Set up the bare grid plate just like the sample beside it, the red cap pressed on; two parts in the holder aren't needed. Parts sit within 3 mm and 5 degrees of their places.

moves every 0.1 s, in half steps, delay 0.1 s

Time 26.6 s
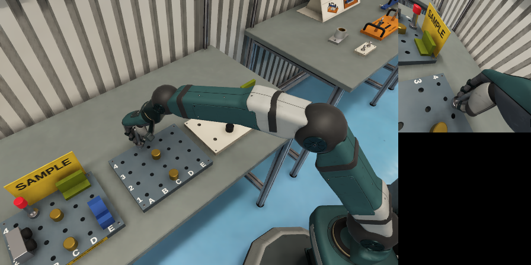C550 R453662377499600501409498542007t516535624i523558626m506556626e561594332

R486518488
R496512495
R499504497
hold
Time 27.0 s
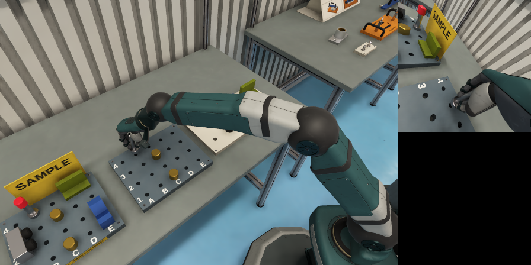C550 R450666375498600501409498541007t516535624i523558626m506556626e558597332

hold
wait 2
R500500500501498498500
R502502501
R503506499501498498500
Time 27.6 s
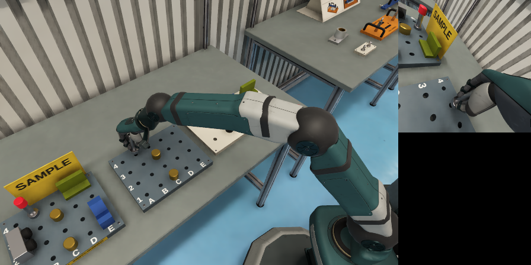C550 R450666375498600501408498540007t516535624i523558626m506556626e558597332

R503508499
R500510500
R500510500
R500512500
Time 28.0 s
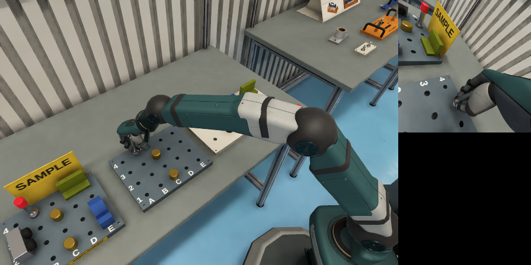C550 R450668375499600501408498539007t516535624i523558626m506556626e558597332

R500510500t499516494
R500510500
R502506501
R502502501
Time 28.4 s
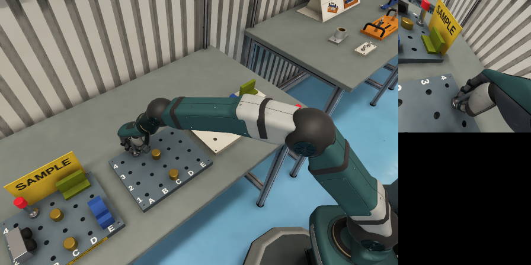C550 R450671375499600501408498539007t516535624i523557626m506556626e557598332

hold
hold
Rt499511497i499493498m500493497
Rt500503499i500498499m500498499
R500498500t500499500i500501500m500501500
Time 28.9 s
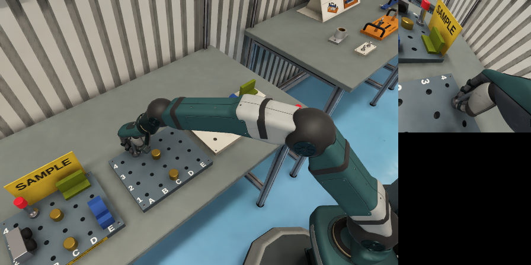C550 R450671375499600501408498539007t516535624i524558626m506556626e557598332

Rt500497500i500504500m500504500
R500496500t500495500i500505500m500507500
R502490501t499482499i501518499m500520498
R502470501t499485500i499517500m500518499
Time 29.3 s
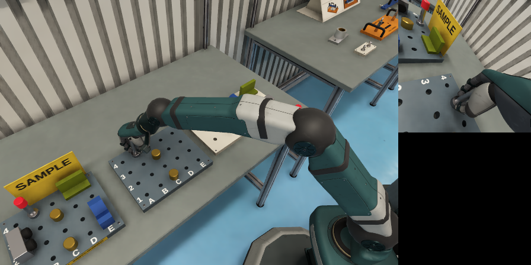C550 R450670375499600501408498539014t516531625i524561626m507560626e557598332

R500450500t500489500i499512500
R499424497t500497500m500504500
R504410500
R536426514500506500500
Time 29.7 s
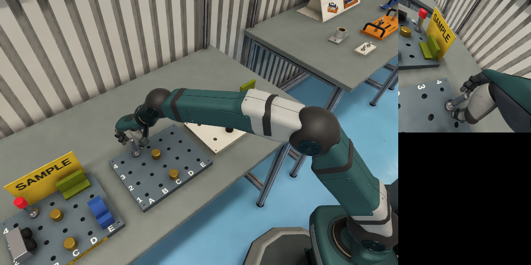C550 R450660375499600501408498539045t515517624i523577626m507577625e559596331

R571458528500510500500
R593482537500512500500
R601496539498514499500
R602502542499516497500
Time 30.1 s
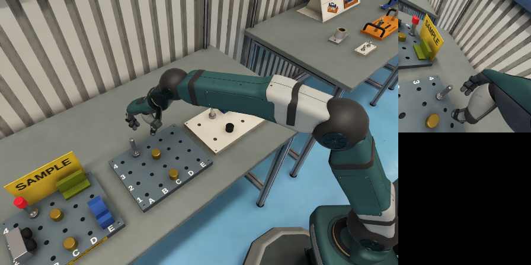C550 R463649380498600502411498545045t515517624i523577626m507577625e570588329

R605504545499516497500
R605506545499516497500
R606508543498518499500
R606508543500518500500
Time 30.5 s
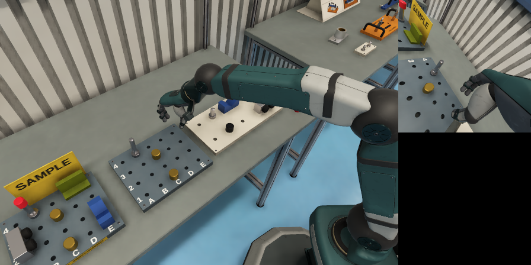C550 R485650388499600501417499555045t515517624i523577626m507577625e584581327

R606508543501518498500
R605510545499520497500
R607510546499522497500
R607510546498522499500
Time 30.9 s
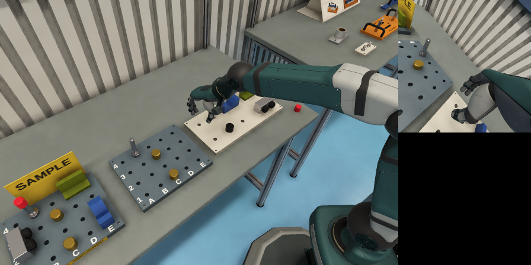C550 R508652397499600501426499567045t515517624i523577626m507577625e595577323

R608512544501522498500
R607512546501524498500
R607512546499524497500
R607512546499524497500
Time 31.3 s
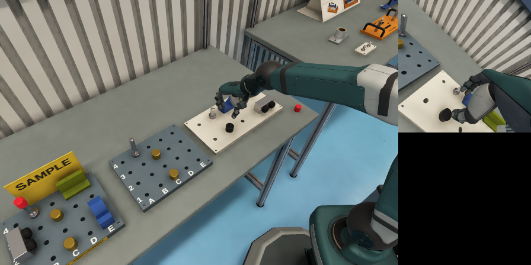C550 R530654405499600501438499579045t515517624i523577626m507577625e603575319

R609512545501526498500
R609514545500526500500
R609516545501526498500
R609514545501526498500
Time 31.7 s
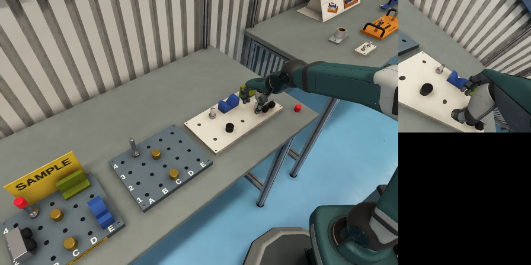C550 R552657414499600500454499589045t515517624i523577626m507577625e607574316

R610514544499526497500
R610516544499526497500
R609518545501526498500
R608520544501526498500
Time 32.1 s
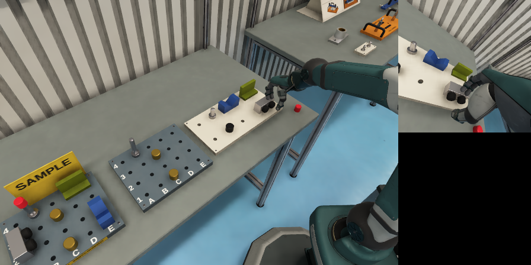C550 R574660422500600500472500596045t515517624i523577626m507577625e609574317

R605520541501524498500
R592520536501520498500
R577520531501516498500
R554522521501512498500
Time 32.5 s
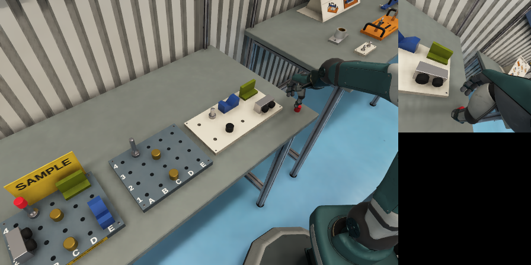C550 R594665431500600500489500599045t515517624i523577626m507577625e610575322

R535522511
R518512505500504500500
R508504502500502500500
hold
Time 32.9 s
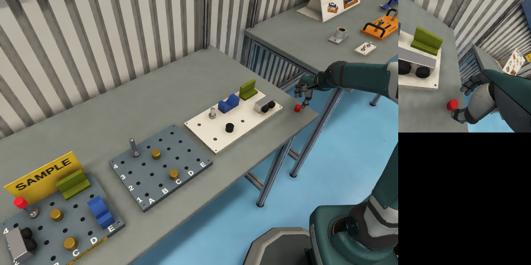C550 R602668433500600500496500600045t515517624i523577626m507577625e611576326

hold
R500514500t500506500i501495500m500495500
R500528500
R499532502i500494500m500495500
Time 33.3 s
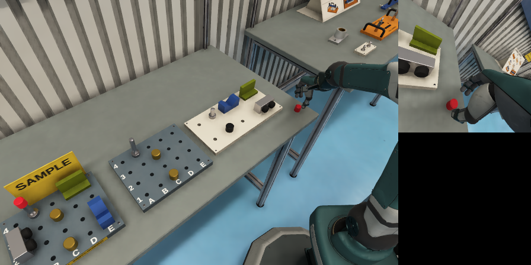C550 R602670433500600500496500600043t515518624i523576626m507576625e611576327

R500530500t500504500i500494500m500495500
R500526500t500504500i500494500m500495500
R500520500i500494500m500495500
R500510500t500504500i500494500m500495500
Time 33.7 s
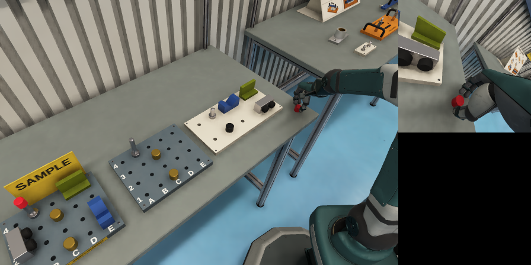C550 R602676434500600500496500600030t515524624i524568626m507569625e611577330

Rt500504500i500494500m500495500
Rt500504500i500494500m500495500
Rt500501500m500495500
Rt500499500i500499499m500495500
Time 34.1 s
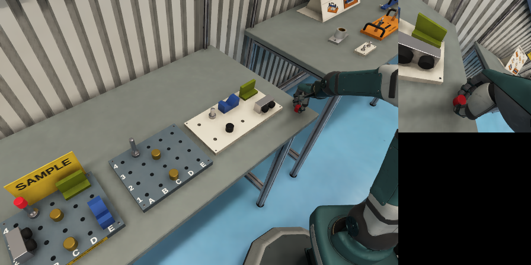C550 R602678434500600500496500600020t515528625i524562626m507563625e611577331

Rm500495500
Rt500505499i499496499m500499499
Rt501513497i499493498m500498498
Rt501514497m499498498
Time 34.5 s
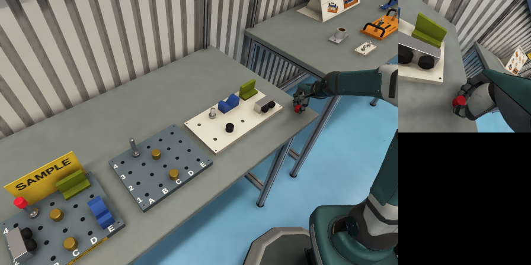C550 R602678434500600500496500600019t515526625i524561625m507559626e611577331

Rt502514497i499493498m499495498
R498496499i498492498
R492478498500498500500
R483458494500496500500
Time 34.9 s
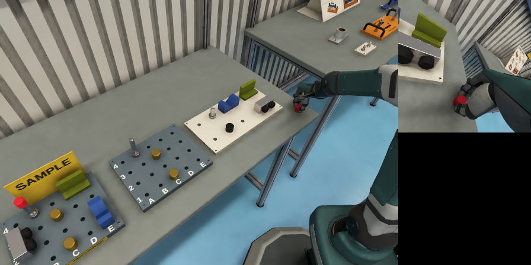C550 R602677434500600500496500600016t514529624i525560626m506560625e611577331

R457448482500490500500t502513496i498491497
R429448472500482500500
R410454465500478500500t502514496m500495498
R400460462500476500500t502516496i498490497m500494498
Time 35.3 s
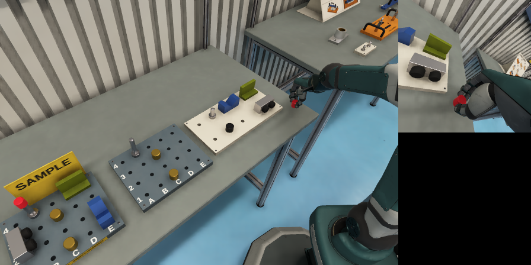C550 R593667430500600501488499599016t514529624i524560626m506560625e610575323

R396468462497476501500t503517495i498489496m500493497
R392472460497474501500t503518495i498488496
R391476459499474502500
R391476459499474502500
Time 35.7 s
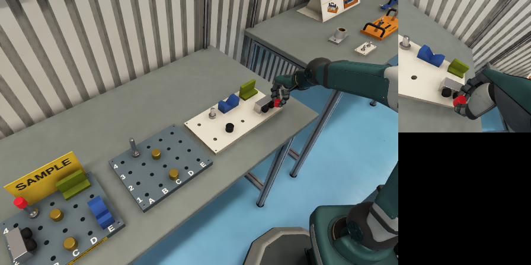C550 R573660422501600500470500595016t514529624i524560626m506559625e609574317

R389480458499474502500
R390482456499474502500
R388482456499474502500
R388484456499474502500
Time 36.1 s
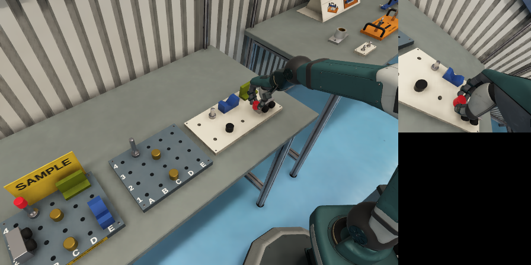C550 R551655414501600500452500588015t514529624i524559626m506559625e607574316

R388486456499474502500
R390486456499476502500
R388488456499476502500
R388490456499478502500
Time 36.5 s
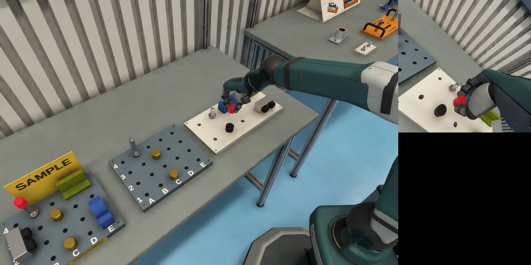C550 R528651405501600500436500577015t514529624i524559626m506559625e603575319

R389490454499478502500
R389490454499478502500
R391490455499480502500
R391492455501480503500
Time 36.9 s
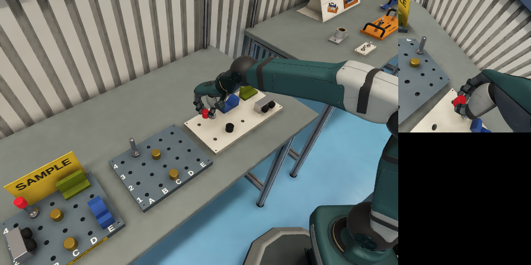C550 R505649397501600500424501565015t514529624i524559626m506559625e594577324

R391494455501482503500
R391496455499482502500
R390498456499484502500
R391498457499484502500
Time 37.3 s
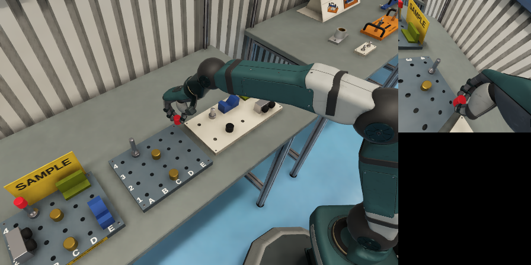C550 R482647388501600500416500554015t514529624i524559626m506559625e582582327

R396500457500484500500
R402502458499486502500
R417506464501490503500
R435508473501492503500t504518494i497488495
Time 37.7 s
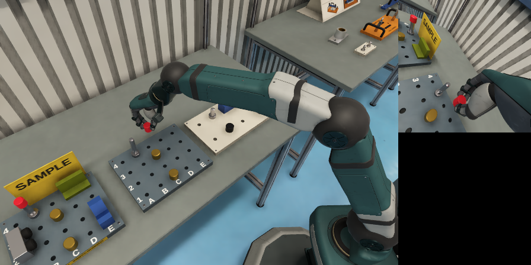C550 R460647379501600500410501544015t514529624i524559626m506559625e567590331

R457514482
R476518490499498502500
hold
R497502496
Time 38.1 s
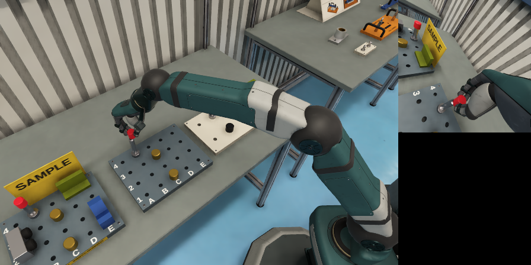C550 R450650376500600500409500541015t515529624i524559626m506559625e559596331

hold
hold
hold
R498502499
R496502498
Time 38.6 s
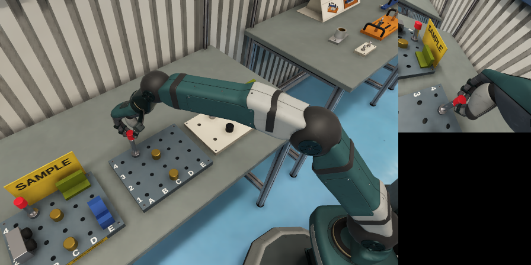C550 R450650375500600500409500541016t515529624i524560625m506559625e559596331

R496504498
R500504500
R500508500
R500510500i498487495m500494498
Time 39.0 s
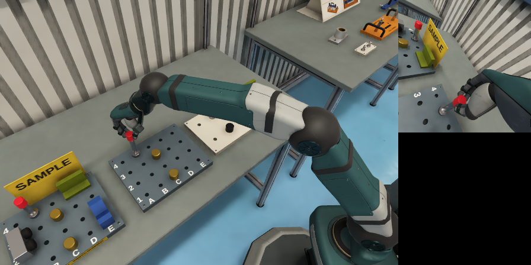C550 R449651375500600500409500540016t515529624i524560625m506559625e559596331

R500512500
R500510500
R500510500
R500512500
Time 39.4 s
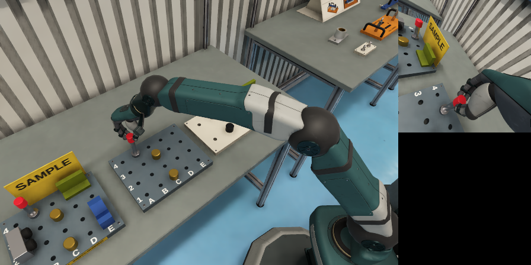C550 R449653375500600500409500540015t515529624i524559625m506559625e559596331

R500512500
R501512498
R501512498
R500510500
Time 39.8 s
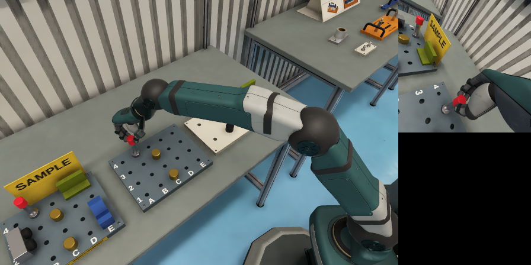C550 R449656375500600500409500540015t515529624i524559625m506559625e558597331

R500512500
R500516500
R500518500
hold
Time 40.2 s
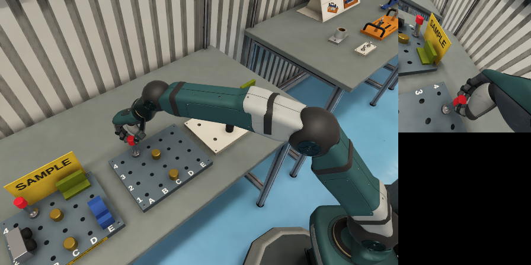C550 R449657375499600500409499541015t515529624i524559625m506559625e558597331

R498500499500500500500
hold
R500504500
hold
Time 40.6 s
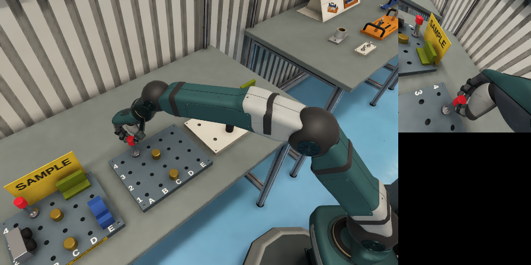C550 R449657375499600500409499541015t515529624i524559625m506559625e558597331

hold
hold
R501502498499500497500t504515496i498489496m500495498
Rt502506499i499496499m500498500
R501500498t500499500i500501500m500501500
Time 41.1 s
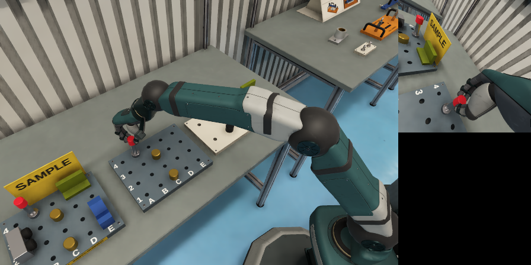C550 R449656375499600500409500541016t515529624i525559625m507559625e558597331

Rt500497500i500503500m500503500
R500498500t500496500i500505500m500505500
R500490500t500490500i500514500m500514500
R502472501t500493500i499512500m500513500
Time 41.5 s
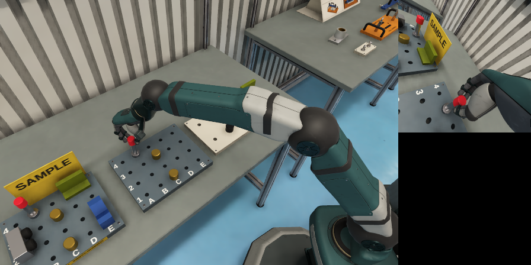C550 R449656375500600500409500540023t515525624i525563625m507563625e558597331

R508454506t500497500m500508500
R535460527502504501500
R565474552504508500500t501501500
R584488564505508498500
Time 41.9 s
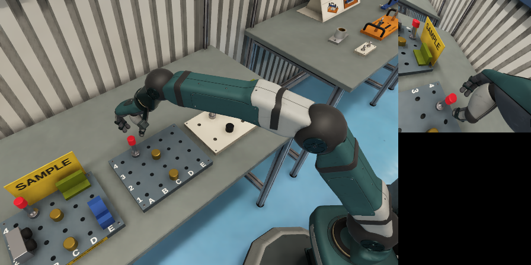C550 R455649379499600501409499542039t515520624i524574625m507574625e561594331

R587496567506508497500
R589500568505510496500
R589500571505510496500
R589502571506510497500
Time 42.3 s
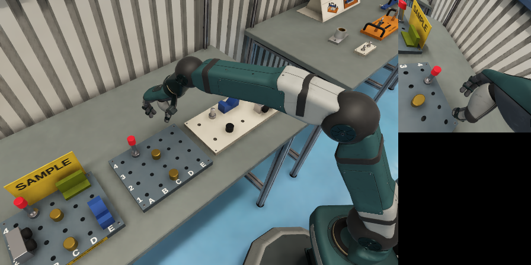C550 R473648393501600505413499549039t515520624i524574625m507574625e573587332

R589504571506510497500
R589506571506512497500
R591506572505512496500
R591506572505512496500
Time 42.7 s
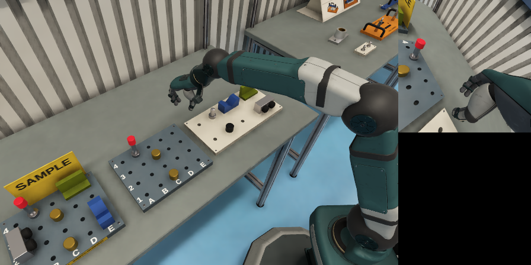C550 R492649408504600509417498556039t515520624i524574625m507574625e582583333

R589508571505512494500
R589510571505510494500
R589510571505512494500
R591510572505512496500
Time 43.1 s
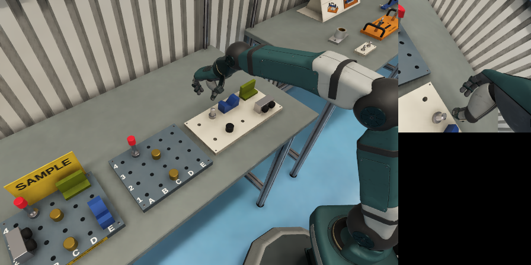C550 R512651423508599512422499562039t515520624i524574625m507574625e588582335

R592510570505512496500
R592512570505512496500
R591514572505512494500
R588516570505512494500
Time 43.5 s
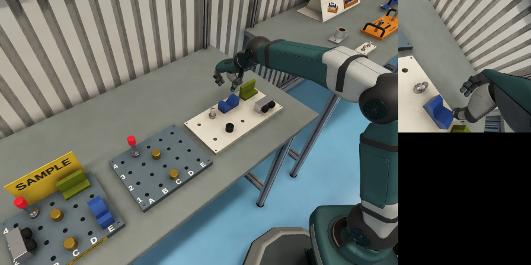C550 R531653437513598514428499570039t515520624i524574625m507574625e592582338

R585518566505512496500
R576518557503510495500
R564518546502510496500
R543520531
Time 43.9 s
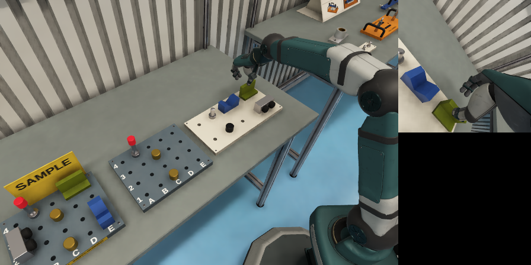C550 R547657450518597515434500575039t515520624i524574625m507574625e595584344

R527520518503504499500
R512514508500502500500
hold
R502500501
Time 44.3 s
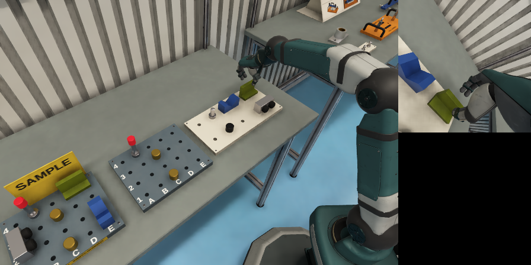C550 R552660454518597515436500577039t515520624i524574625m507574625e596585347

hold
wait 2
R500516500t500505500i500495500m500495500
R500534500
R500536500i500495500m500495500
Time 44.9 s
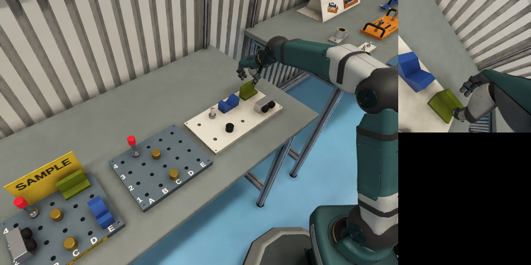C550 R552661454518597515436500577037t515521624i524573625m507573625e596585347

R500526500t500504500i500495500m500495500
R500516500t500504500i500495500m500495500
R500506500i500495500m500495500
Rt500504500i500495500m500495500
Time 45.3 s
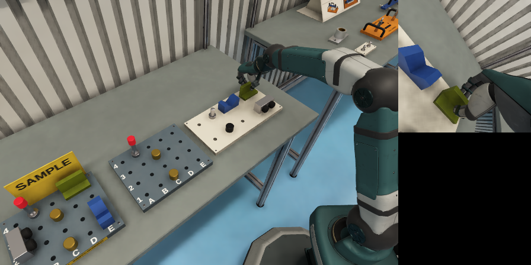C550 R552668454518597515436500577025t515526624i524566625m507566625e595586349

Rt500504500i500495500m500495500
Rt500504500i500495500m500495500
Rt500504500i500495500m500495500
Rt499504500i500495500m500499500
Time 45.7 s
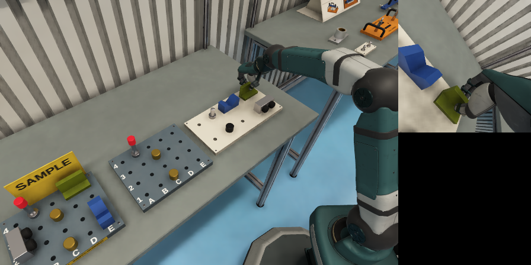C550 R552668454518597515436500577014t516531624i524560626m507560625e595586349

Rt499504500i500499500
Rt500501500i500498499m500498499
Rt501509497i499493497m499493497
Rt502518493i498488496m499489495
Rt503525490i497485495m499486494
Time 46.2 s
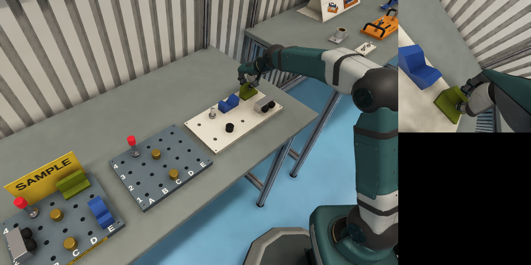C550 R552668454518597515436500577008t515535624i524558625m506558625e595586349

R500496500i497486495
R500482500
R500464500
R500438500t502525489
R501418498
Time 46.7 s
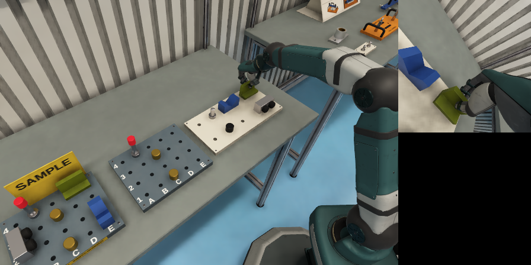C550 R552665454518597515436500577008t516534624i524557626m507556625e595586348

R501408498
R500410500
R500420500
R500430500
